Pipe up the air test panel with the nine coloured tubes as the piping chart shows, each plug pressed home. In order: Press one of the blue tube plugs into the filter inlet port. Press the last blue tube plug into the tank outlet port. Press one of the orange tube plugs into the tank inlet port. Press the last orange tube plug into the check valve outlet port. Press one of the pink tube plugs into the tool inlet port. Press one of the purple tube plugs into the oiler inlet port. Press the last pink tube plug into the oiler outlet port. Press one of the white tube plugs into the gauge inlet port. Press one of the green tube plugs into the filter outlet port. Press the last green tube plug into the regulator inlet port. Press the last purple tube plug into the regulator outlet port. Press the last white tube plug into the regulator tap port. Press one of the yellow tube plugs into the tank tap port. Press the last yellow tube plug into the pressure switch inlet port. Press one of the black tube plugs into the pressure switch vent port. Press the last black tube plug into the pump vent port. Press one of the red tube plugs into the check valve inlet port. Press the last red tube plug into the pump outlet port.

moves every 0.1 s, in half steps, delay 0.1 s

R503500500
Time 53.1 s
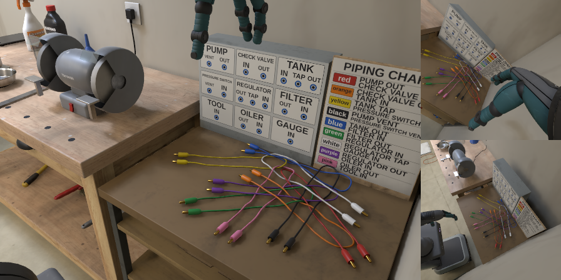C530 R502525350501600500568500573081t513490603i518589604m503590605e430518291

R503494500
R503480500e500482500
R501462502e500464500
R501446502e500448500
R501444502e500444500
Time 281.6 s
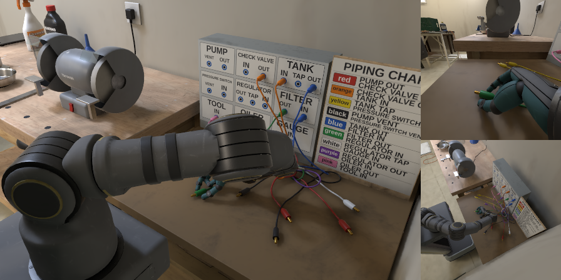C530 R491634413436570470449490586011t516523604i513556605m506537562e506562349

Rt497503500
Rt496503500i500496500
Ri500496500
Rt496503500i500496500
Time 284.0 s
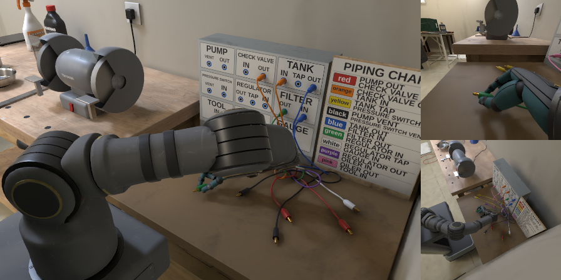C530 R493627415435571471451491587003t516528604i514549605m506538553e506559348

R543406546499548498500
R546404554499564498500t501509498
R546408558496576498500t501510497i501491496
R542414556496580498500t501512496i502489496
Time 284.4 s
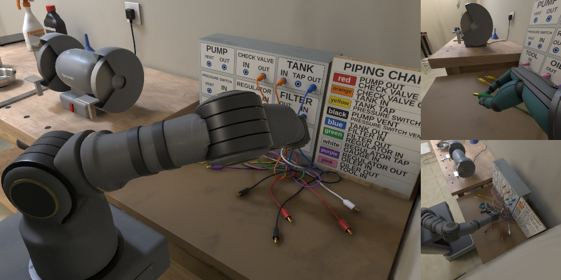C530 R500611424430571493482492598004t516527605i513549606m506538553e503549342

R535424551496584498500t501514495i502487495
R524434546497584499500t501516494i503485494
R517444541497586499500t501517494i503483493
R510452539497586499500t501518492i504481491
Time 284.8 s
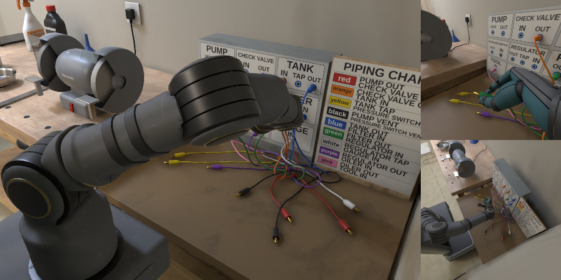C530 R505599433435572524530495595003t517528604i514549605m506538553e496535335

R505460535497586499500
R499466532497584499500t501518493
R494472528498584501500
R490476525497584502500
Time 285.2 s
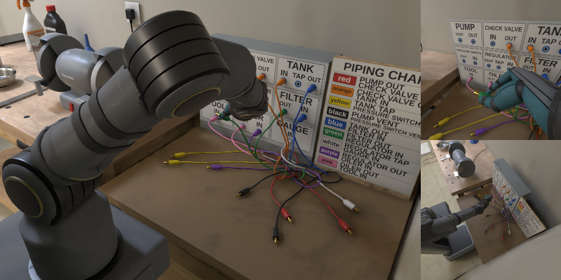C530 R506593440454573551572496569003t517528604i513548605m506538553e486524332

R487482525497584502500
R484484524496584500500
R483488522498584501500
R485490521498584501500
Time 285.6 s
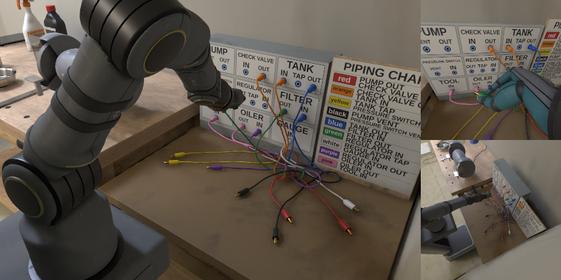C530 R505590444483573566596498527003t518528604i513547605m506538553e475515341

R492500524500584500500e481490590
R498510530498586501500e520520599
R506526539498584501500e551552614
R513540546497582502500e555574628
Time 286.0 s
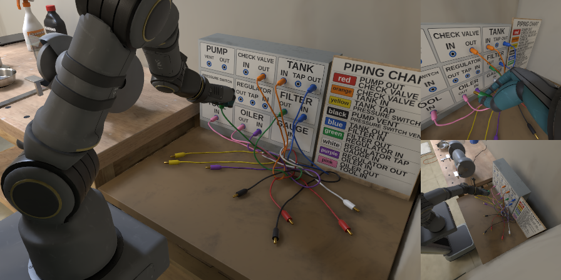C530 R505591449515573567598499478003t518528604i513547605m506538553e475516356

R523546554497572502500
R530546559497560502500
R540534555498540501500
R548522546500524500500
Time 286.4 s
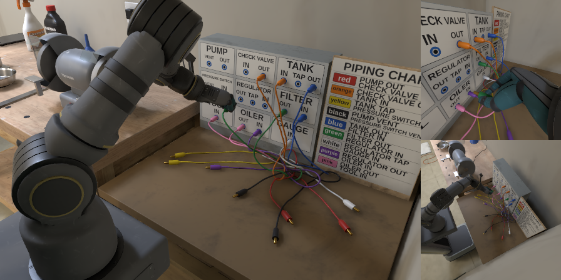C530 R511598458537575555583500444003t518528604i513547605m506538553e481529376

R554510525
R556502502t499519493i503483493
R556500484t499516494i503486494
R555498470t498510497i501491497
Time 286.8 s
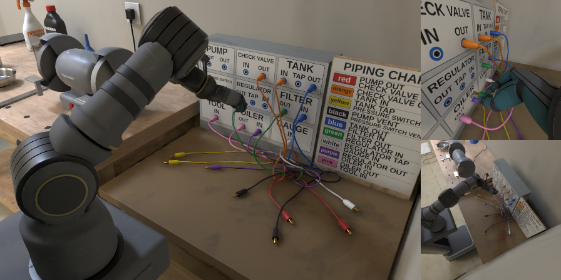C530 R520599460540574554580500440003t517528604i516548605m506538553e483533378

R549498473t499508498i499492497
R542498480
R531500492
R520500502i501492497
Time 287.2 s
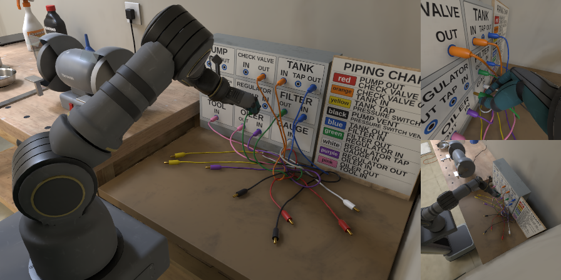C530 R527599456540574554580500440004t516527605i514548605m506538553e485532375

hold
R504500502
hold
hold
hold
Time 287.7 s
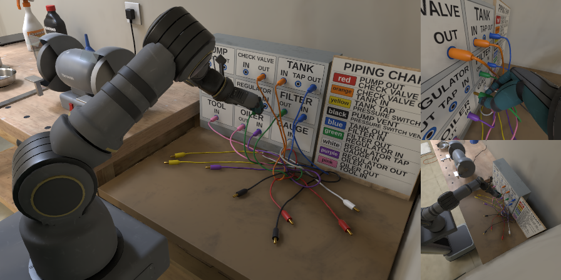C530 R528599457540574554580500440004t516527605i513548605m506538553e485533375

hold
hold
R501500497
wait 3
R508496509497502502500
R514496515495504503500
R516496518495504503500
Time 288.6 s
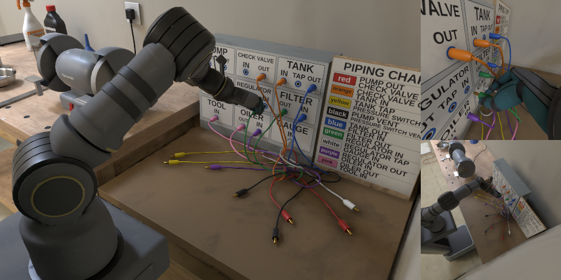C530 R529599458540575552580500439004t516527605i513548605m506538553e485534376

R514498515
R512500511
R510500508
R506502506t497509497i501491497
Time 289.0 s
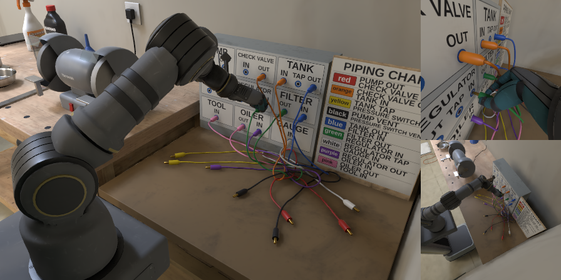C530 R531599460540576551579500439004t516527605i513548605m506538553e486536378

R505502504
R505500504
R506498506
hold
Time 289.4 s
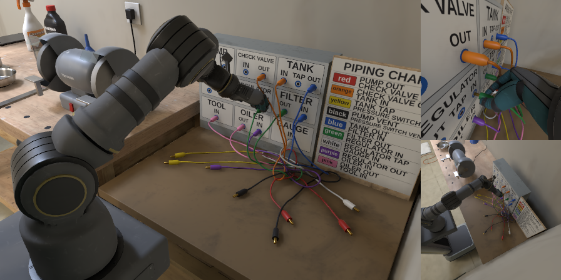C530 R532599461540576551579500439004t514527604i513549605m506538553e486536379

R503498505
Rt500510497i502490496
Rt500512496i502488495
Rt501514496i503486495
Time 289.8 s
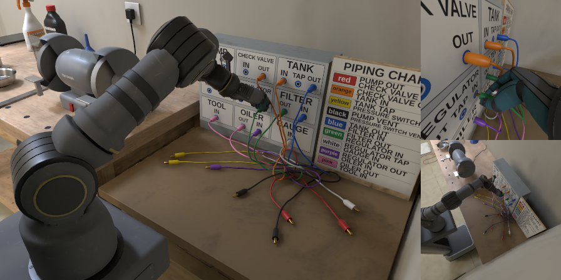C530 R532599461540576551579500439004t514527604i513549605m506538553e486537379

Rt501518493i503482492
R502498506500502500500t502524490i505476489
R502498511500504500500t502525489i503474487
R503498517500508500500t502524489
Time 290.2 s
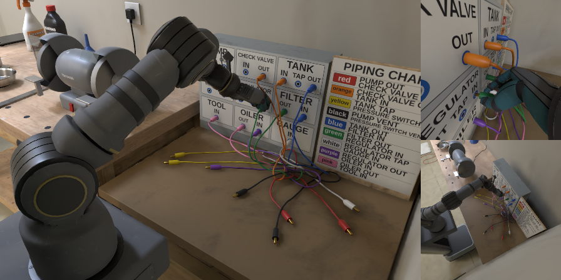C530 R533599461540576551578500438002t513529604i514549605m506538553e485537380

R506500517500510500500
R509502518500512500500t503525489i505474487
R508500516500512500500
R508502516500510500500
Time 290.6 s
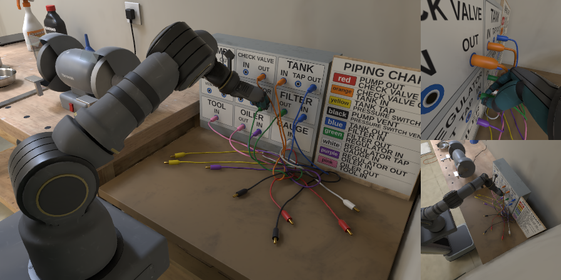C530 R533599463544576547574500432002t511530604i513549606m506538553e485540384

R508502516
hold
R507504512502500499500i505472486
hold
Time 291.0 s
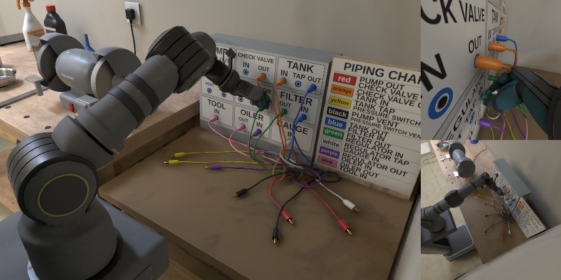C530 R534598464545576546572500430000t508531603i513549606m506538553e484542385

hold
R506504510500500500500
hold
hold
hold
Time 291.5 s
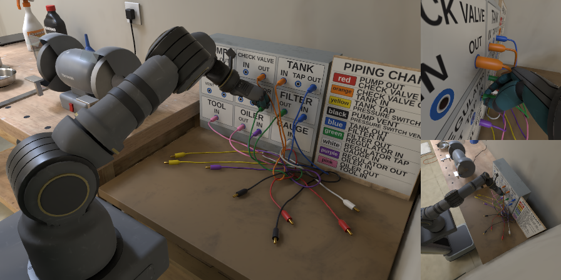C530 R534598464546576546571500430000t508531603i514549606m506538553e484542386

R504504507500492500500i505473486
R504504502500486500500t507517494i503480491m500500502
R501504497500480500500t506504499i501494497m500499505e515484472
R495506489500480500500t505495501i499504500m500498507
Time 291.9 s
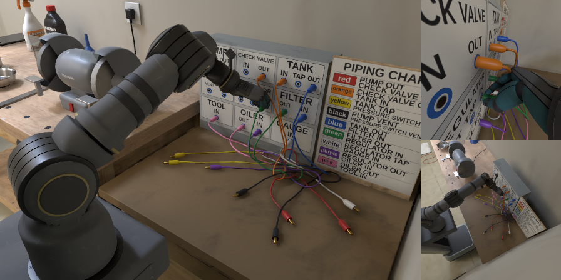C530 R534598464543576548575500434001t509530604i514549606m506538554e485540383

R485506476t504494501i499506500m499499507
R475506464t504494501i499506500
R478502469
Rt500499500i500501500m500500502
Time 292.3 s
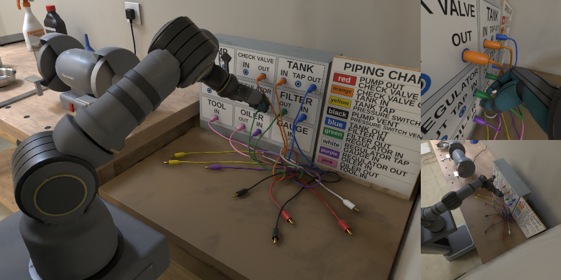C530 R530599459540576551579500438010t514524605i513555605m505537561e486535378

R498500494
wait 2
Rt500503500i500497500
Rt500505500i500495500
Ri500495500
